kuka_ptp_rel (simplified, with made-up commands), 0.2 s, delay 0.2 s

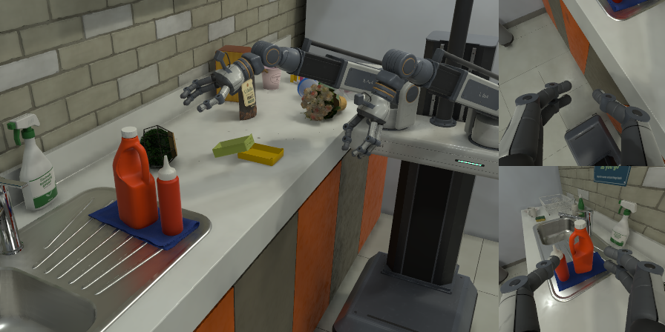R joints 29 110 133 1 -43 89, 702 -532 304, 81 -44 -39, -48 -88 1, 66, tips 0 -42 146, 12 40 146, -12 41 147. L joints -32 112 85 0 -81 89, 558 -143 197, 45 -28 -85, -53 -85 -1, 31, tips 0 25 146, 12 -23 147, -12 -23 147. Torso joints 622. Camera 1762 197 766, -79 -42 -45, -47 88 0

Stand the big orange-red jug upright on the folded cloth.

R: PTP_REL {A1 0.07, A2 0.07, A3 -0.1, A4 0.09, A5 -0.07, A6 -0.09}
R: GRIP(66.2)
L: GRIP(30.1)
